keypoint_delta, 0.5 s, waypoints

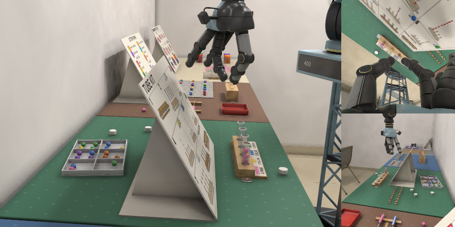R 148 164 965, 0 100 0, -56 0 83, 16, tips 0 -21 176, 30 124 157, 0 18 178, -30 122 159. Base. Camera 402, 0 27 96, 100 -1 0

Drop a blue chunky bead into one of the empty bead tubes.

R380417522503500498498500505t500500500i500499501m500500500r500503497 B500500500
